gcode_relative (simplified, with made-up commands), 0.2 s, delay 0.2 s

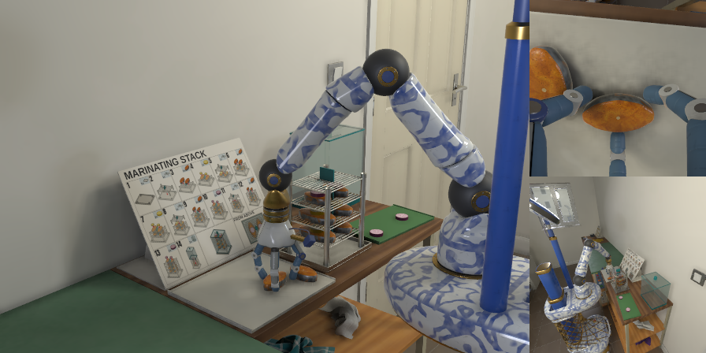R 405 267 28, -1 0 -100, 42 91 -1, 62, tips 0 -39 147, 34 19 146, -34 19 147. Base. Camera -463 1278 704, 63 -71 -30, -75 -66 -1

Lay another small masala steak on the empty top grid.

G91 G1 X0.0 Y0.0 Z0.0 A0.0 B0.0 C0.0 S54.4
M100 (thumb) 0.0 5.0 0.0
M100 (index) -4.4 -2.1 -0.4
M100 (middle) 4.4 -1.9 -0.3
